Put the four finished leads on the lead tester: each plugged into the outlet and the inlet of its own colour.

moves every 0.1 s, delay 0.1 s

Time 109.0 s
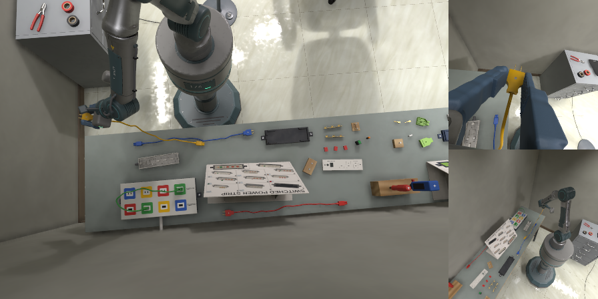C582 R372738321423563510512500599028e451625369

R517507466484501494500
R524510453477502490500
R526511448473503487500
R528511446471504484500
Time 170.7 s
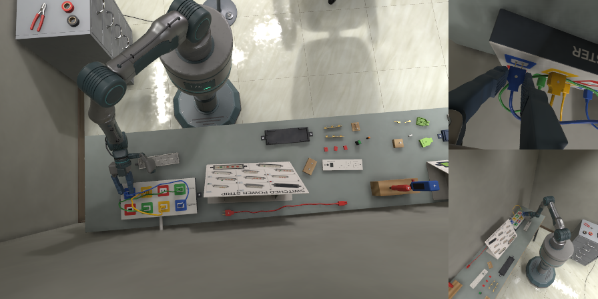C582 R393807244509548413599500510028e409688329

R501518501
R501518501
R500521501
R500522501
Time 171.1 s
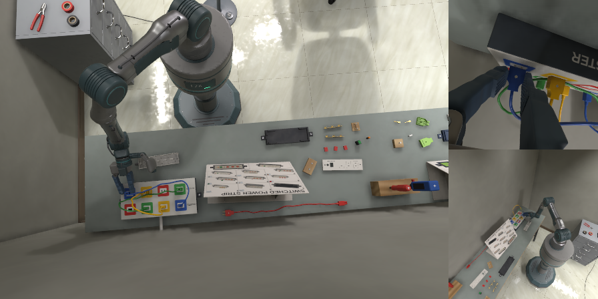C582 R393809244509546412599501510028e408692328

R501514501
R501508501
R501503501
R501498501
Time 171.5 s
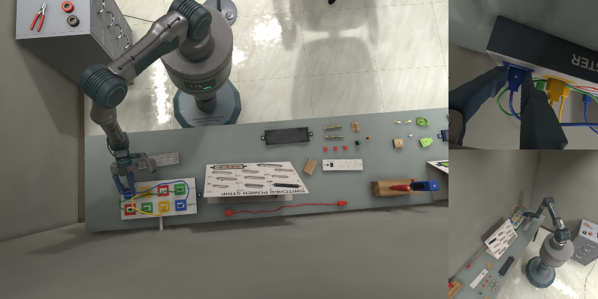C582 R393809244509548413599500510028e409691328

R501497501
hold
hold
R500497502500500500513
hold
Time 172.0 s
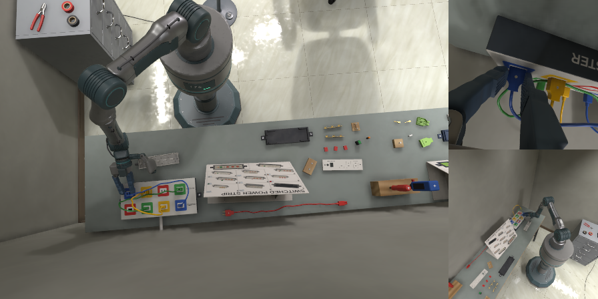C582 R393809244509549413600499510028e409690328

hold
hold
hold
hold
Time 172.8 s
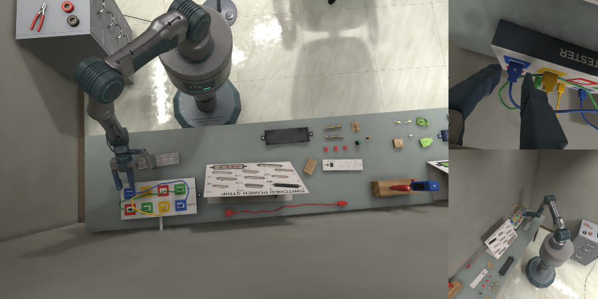C582 R396802253506555417600502508033e412677332

R550462522515494514500
R557463514515490517500
R560465508513487518500
R561466505512486518500
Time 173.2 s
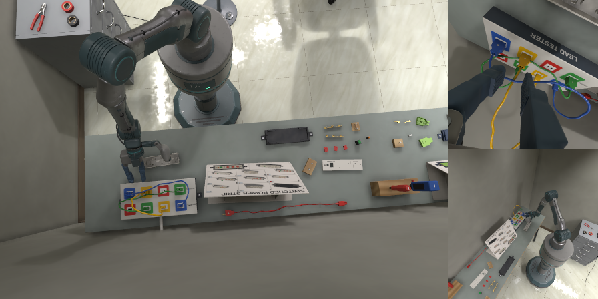C582 R417788260500571429595521521033e432654335

R561467503511485517500
R562466502511485515500
R562466502510484514500
R562466502509484512500
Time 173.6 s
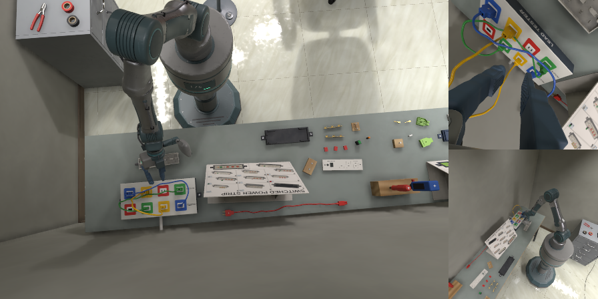C582 R443773260496581441580538547033e454640342

R562467502508484511500
R562467502507483509500
R564468502507483507500
R564471502507483506500
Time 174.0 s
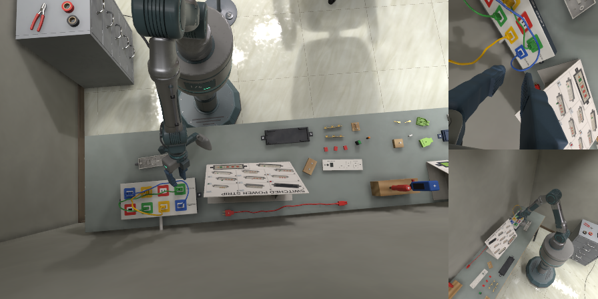C582 R465762261498585448564541565033e468632352

R567475502508483504500
R569478502508482502500
R569479502509481500500
R569482502509480499500
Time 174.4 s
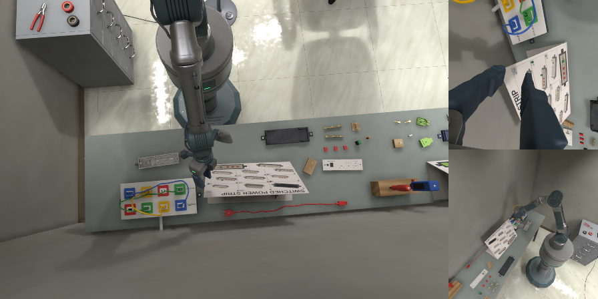C582 R491753261505591458545535582033e477629356

R569485502509480497500
R570488502509480496500
R570490502510480494500
R569492502510479493500
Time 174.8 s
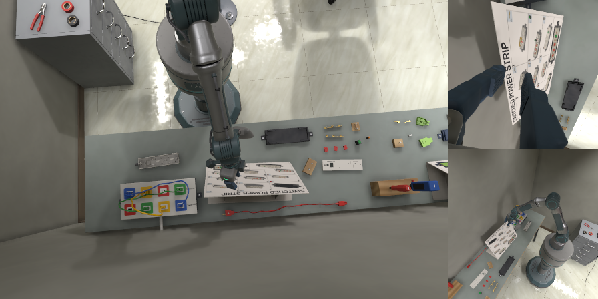C582 R519748262518595474521522595033e485632353

R564493502509480492500
R558493502507482492500
R548494502504485493500
R536495501502489494500
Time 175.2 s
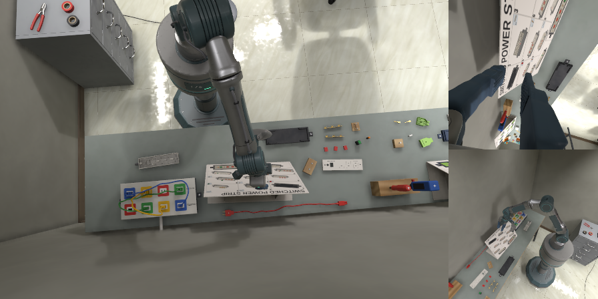C582 R543745263531595490497511599033e493638346

R519497500501494496500
R506498500
hold
hold
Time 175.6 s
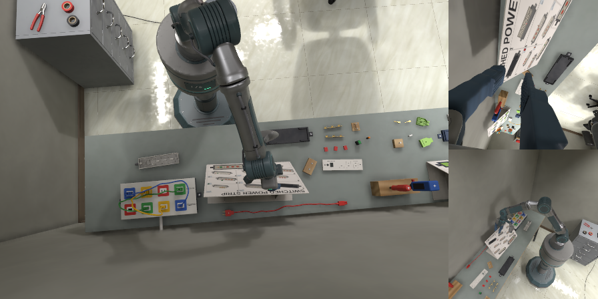C582 R549744263535594493492510599033e494640345

hold
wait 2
R497499500
hold
hold
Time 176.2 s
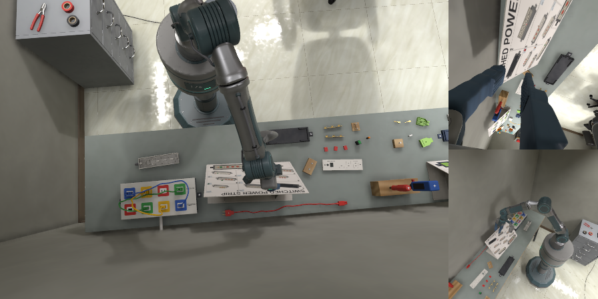C582 R548745262535593493492510599033e494640345

hold
B500502500
B500509499
R499499501 B501520499
B502533499
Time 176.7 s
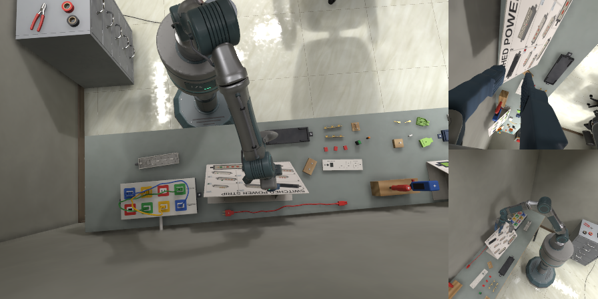C582 R549744262535593493493510599033e497640345

R502500501500500501500 B502545500
B503555500
B503563500
R501498502 B503568499
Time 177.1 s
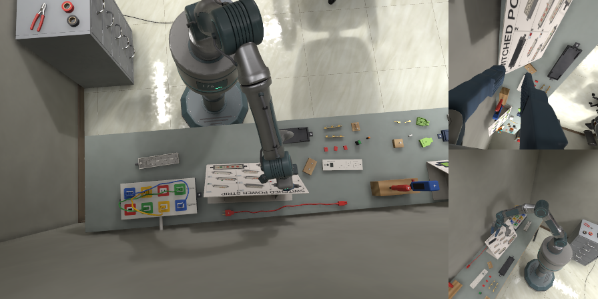C582 R568745263535594493492510599033e518640346

B503571499
B504570499
B504568500
B503563500
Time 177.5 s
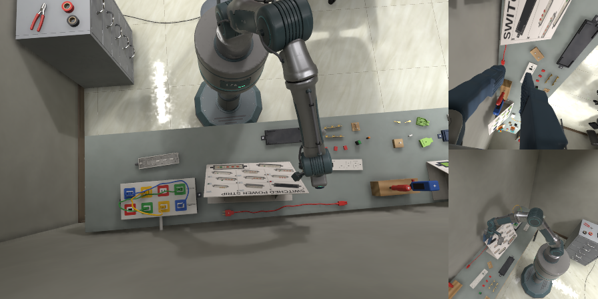C582 R600745264534594493493510599033e546640347

B502556500
B502546500
B502535500
B501523500
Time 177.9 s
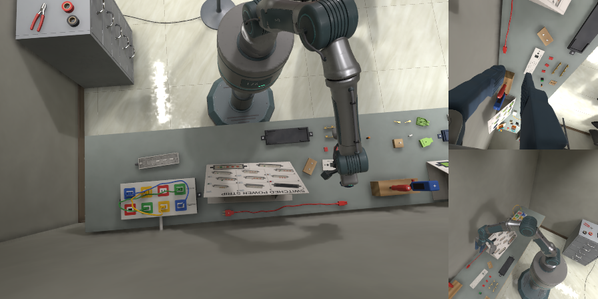C582 R619745266534594493493510599033e565640348

hold
hold
hold
hold
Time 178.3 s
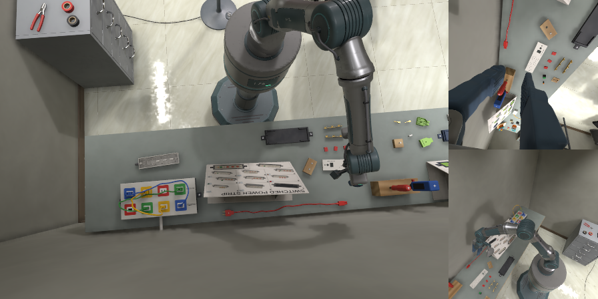C582 R621744266534594493493510599033e567640348

hold
hold
hold
hold
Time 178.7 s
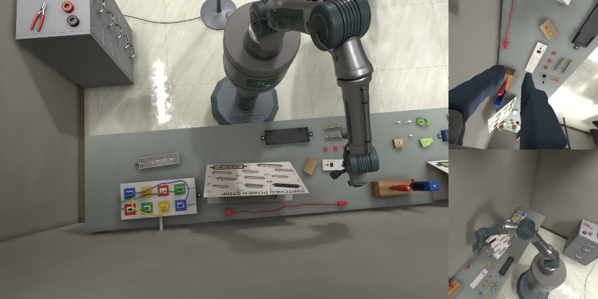C582 R621745266534594493493510599033e568640348

R506510489
R514522476
R521537465499499499500
R523542461498499499500
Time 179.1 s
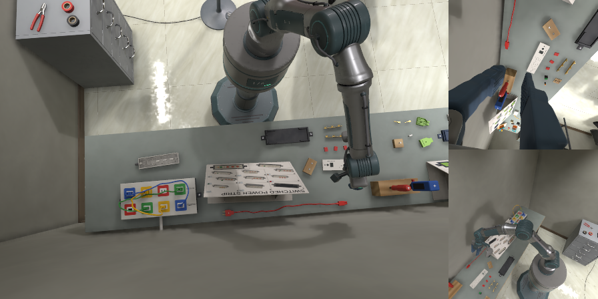C582 R625751259534594493493510599033e572649340

R522547462498499499500
R521550464498500499500
R518555468498500499500
R516558472
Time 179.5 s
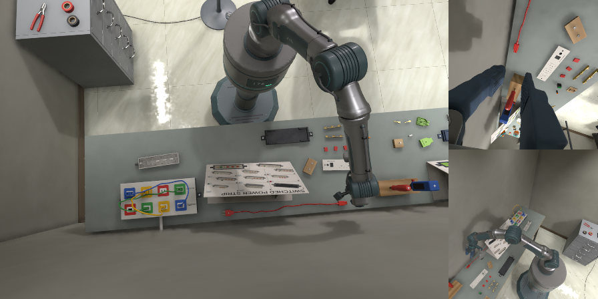C582 R634770244535593493491511599033e579670326

R512562479
R509564485
R505562491500500499500
R502556496501500500500
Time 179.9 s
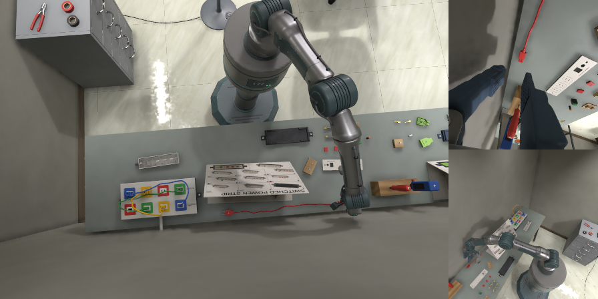C582 R639796235535593492491512599033e583694317

R499547499
R499537501500501500500
R499520501
hold
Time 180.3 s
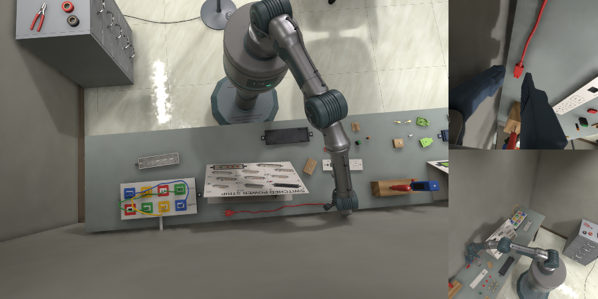C582 R640814234535594494491510599033e584708315

R499498501
hold
hold
hold
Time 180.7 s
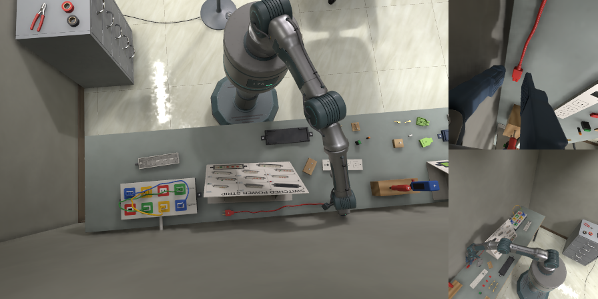C582 R640815234535593493492510599033e584708315

hold
R499497502
hold
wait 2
R502513501
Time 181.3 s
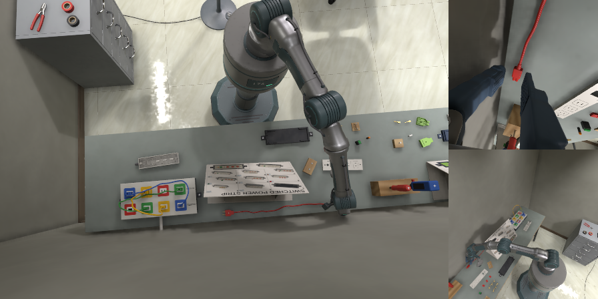C582 R640814235535593493492510599033e584708315

R505525501500499500500
R511527501
R515513499
R512505500
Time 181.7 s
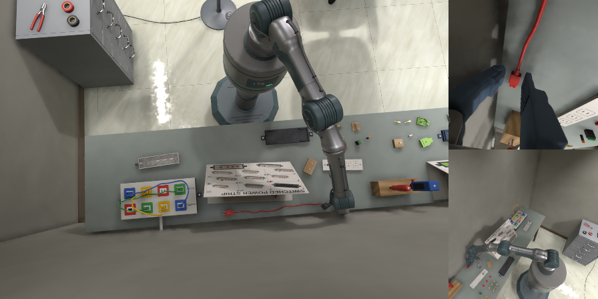C582 R643823234535594494490510599033e586720315

R505503501
hold
hold
hold
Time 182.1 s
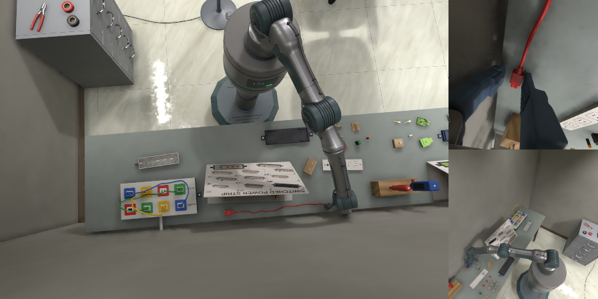C582 R646825234535594494491510599033e587723316

R499498502500500500479
hold
hold
hold
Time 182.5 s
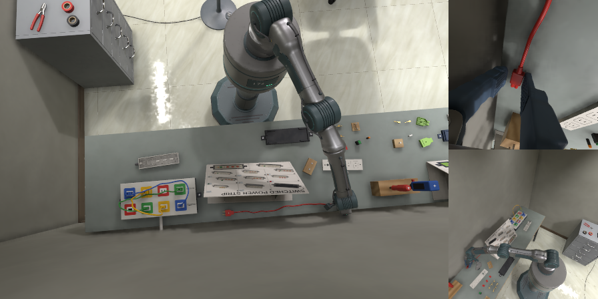C582 R646824234535594494491510599020e587723316

hold
hold
hold
R499498502500500499490
hold
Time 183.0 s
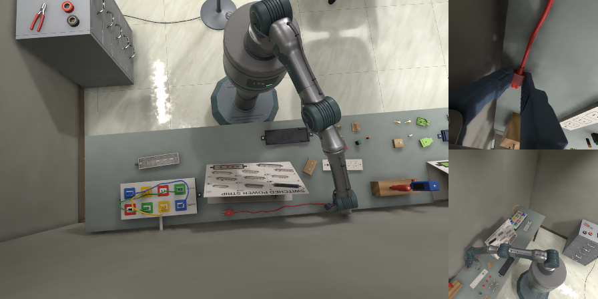C582 R646824234535594494491510599019e587724316

hold
R498499502
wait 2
R498481502501500500500
R498461503502501498500
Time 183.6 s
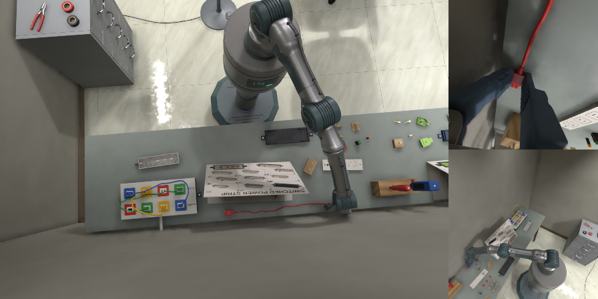C582 R646821234536593495491509599019e586722316

R497439502504502495500
R494433505507503493500
R493429504508503492500
R493429505508503490500
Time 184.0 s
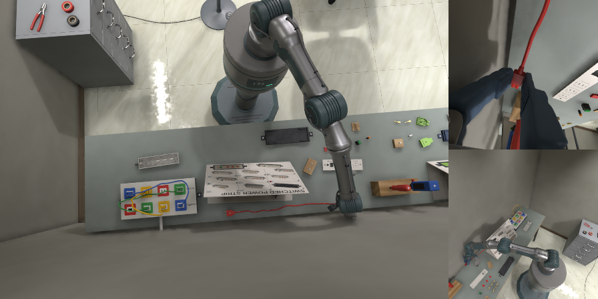C582 R644799235543590500495503600019e583702316

R492428505507502489500
R491428505507502489500
R492428505506501488500
R492429505506501488500
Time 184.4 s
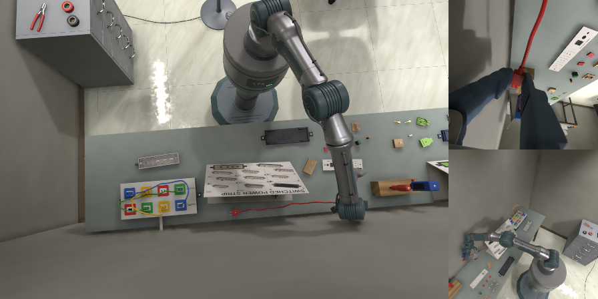C582 R641767237558581506498494600019e575685317

R492428505505501487500
R491428505504501487500
R491428505502500486500
R491428505501499486500
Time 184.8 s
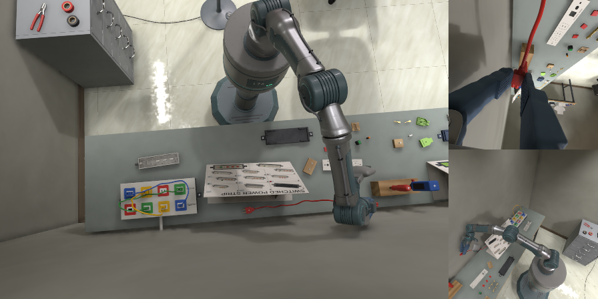C582 R639743238570571509498490599019e568672321

R491429505501498486500
R491429504500498486500
R492429504499497486500
R491428505497497486500
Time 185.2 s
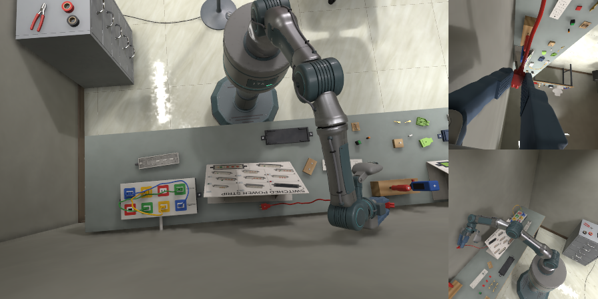C582 R635714239581557510494491599019e562664324

R491429505496496486500
R491429505494497487500
R494430507491497491500
R497431512490498495500
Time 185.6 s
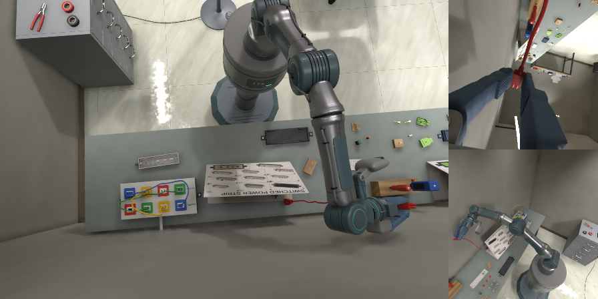C582 R632683241589544510488503599019e558658328

R499437518492499498500
R498446523496499499500
R497461528501499500500
R496475532505498501500
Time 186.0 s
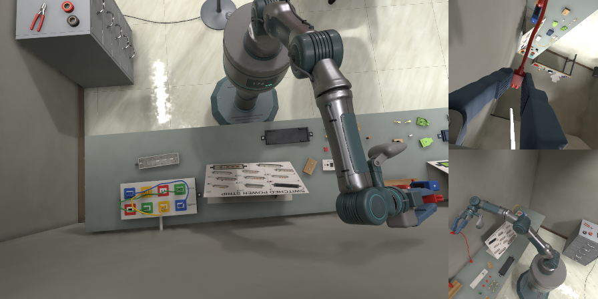C582 R632665249590543509487507599019e557648336

R497487535508498501500
R497494537509498502500
R496497543508497502500
R495498550507497502500
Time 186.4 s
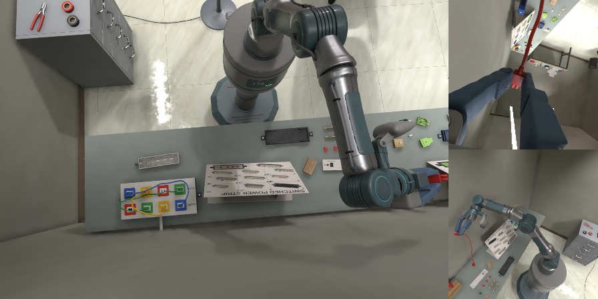C582 R631662263589543516485496599019e555639346

R493498558506497502500
R491498563505498502500
R486498564504500502500
R479498561503504501500
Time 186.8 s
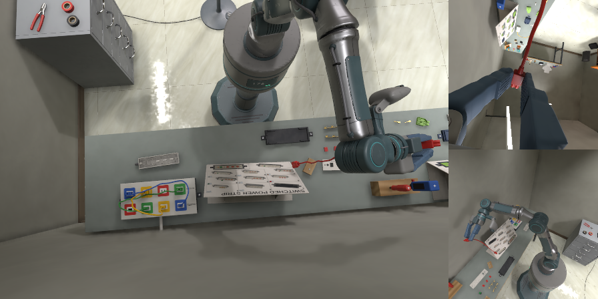C582 R628662287588543520483489598019e552626367

R471498552502510501500
R466498543501516501500
R462498533500519501500
R461499527499520501500
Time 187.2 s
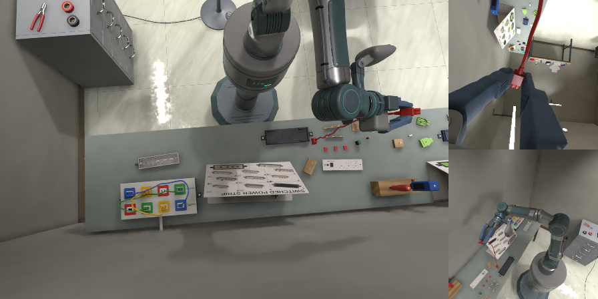C582 R615662305590543503503487599019e545618396

R457499522499520501500
R452499518499521501500
R445498512499520501500
R439499505500519501500
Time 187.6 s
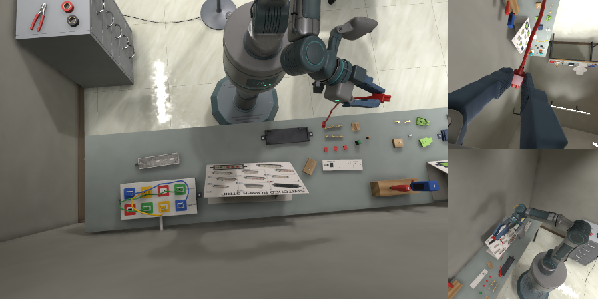C582 R596662313587543476531489594019e545618420

R434499495500518501500
R432500488500518501500
R431499484500517501500
R431499483500516501500
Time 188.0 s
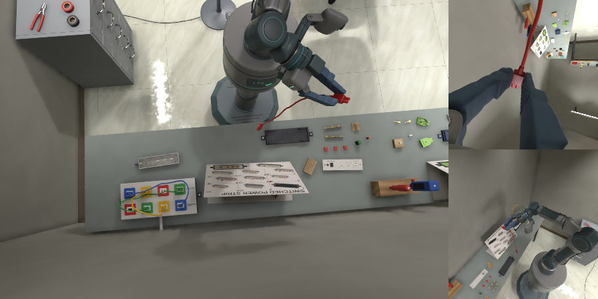C582 R570662309579543456553489584019e550619425

R431499482500514501500
R430499481499513501500
R430499481499512502500
R430499482498511502500
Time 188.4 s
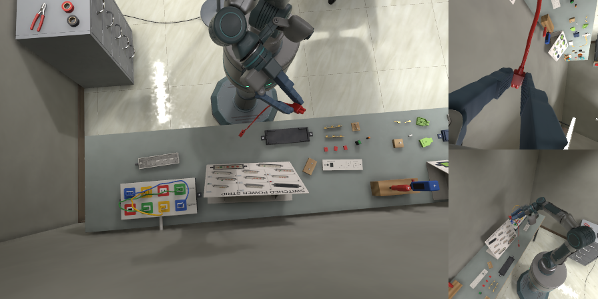C582 R542662302569543442568490573019e549618416

R431499483498510502500
R431499483498509502500
R432499483498508503500
R434500484497507504500
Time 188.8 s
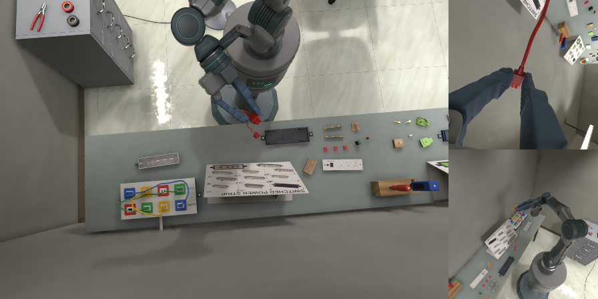C582 R515662295560543433576493564019e541617405

R438499485497506504500
R444499487498504503500
R454499489
R462500490499501501500
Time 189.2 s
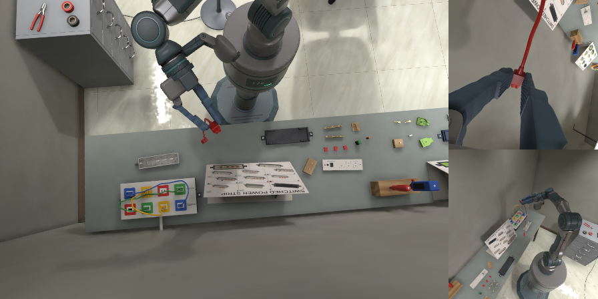C582 R492662290555544429580498560019e528619395

R466499492
R467499493
R470499494
R476499495
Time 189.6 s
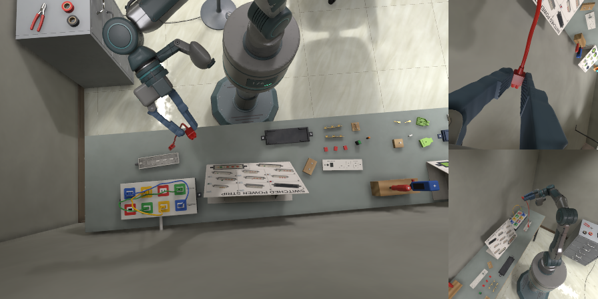C582 R479662286555544429580498560019e518622389

R486498498
hold
hold
hold
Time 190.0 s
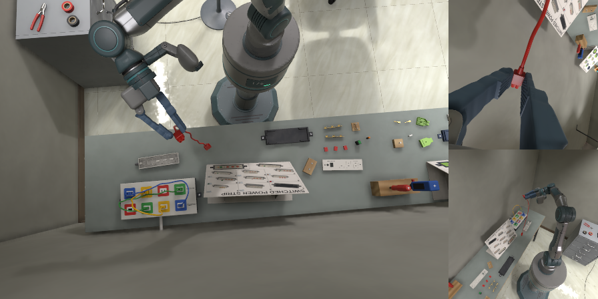C582 R475662286554544428580499560019e515623388

hold
hold
hold
R503499501
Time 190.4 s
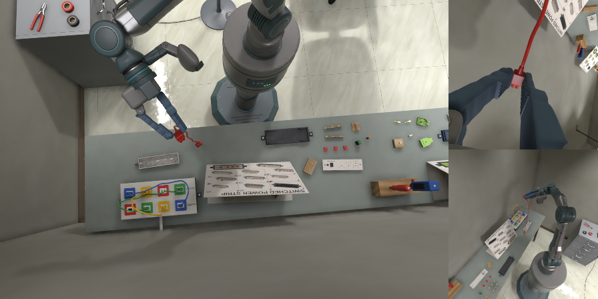C582 R475662286554544428580498560019e515623388

hold
hold
R502498502
hold
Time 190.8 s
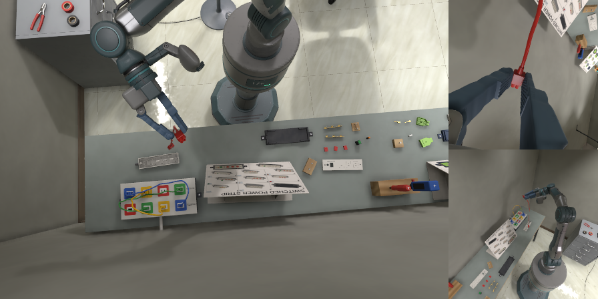C582 R475662285554544428580498560019e515623388

hold
hold
hold
B500496500
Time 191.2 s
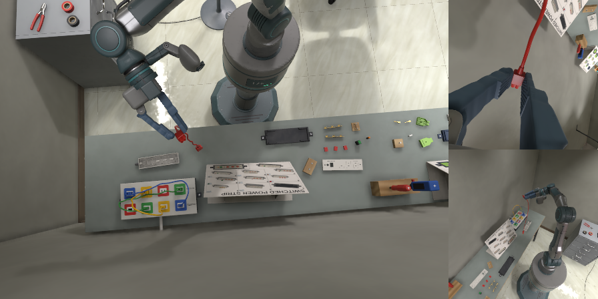C582 R475662285554544428580498560019e516623388

B499488500
B497478500
B496468501
B495459501
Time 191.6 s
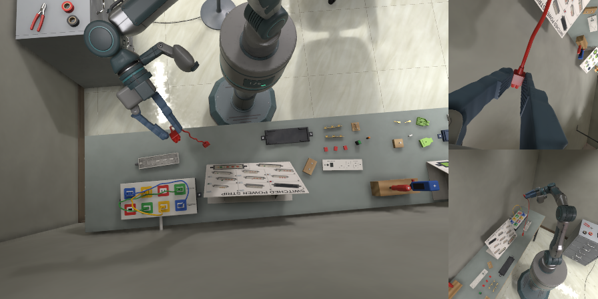C582 R468662286554544428580499560019e508623388

B495452501
B494445501
B494439501
B493433501
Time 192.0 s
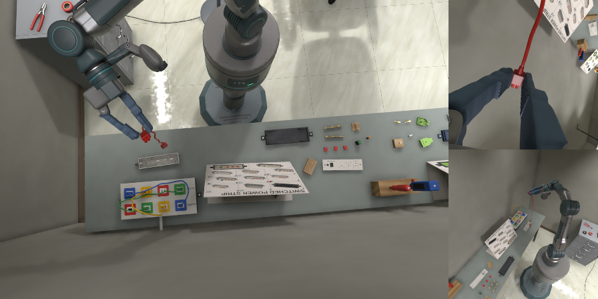C582 R447662285555544429580499560019e486623388

B492429500
B492427501
B492425501
B492425501
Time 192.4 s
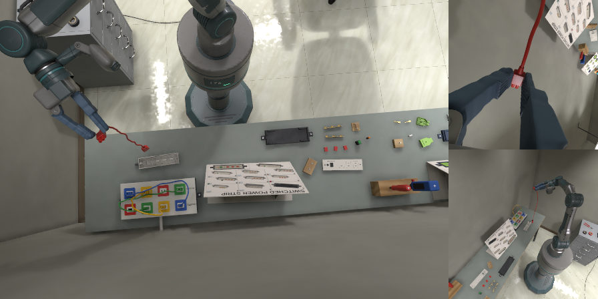C582 R414662285555544429580499560019e457623388

B492425501
B492428501
B492431501
B493436501
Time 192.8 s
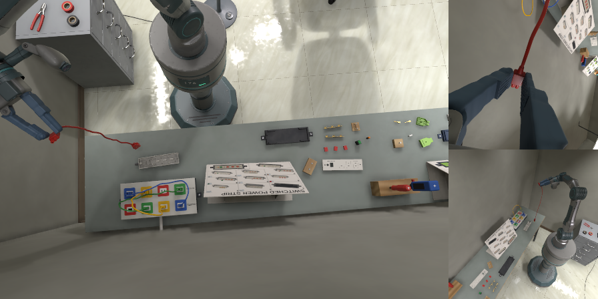C582 R389662285555544429579498561019e428623388

B494442501
B494449501
B495456500
B496464500
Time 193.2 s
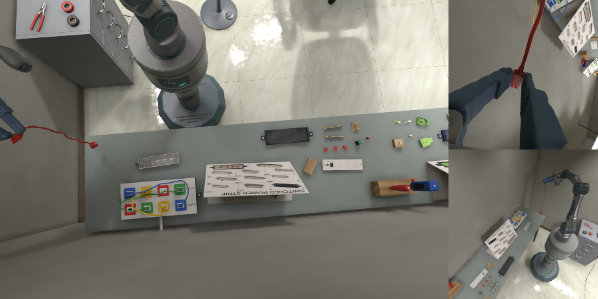C582 R368662285555544429579498561019e407623388

B497473500
B498483501
B499492500
hold
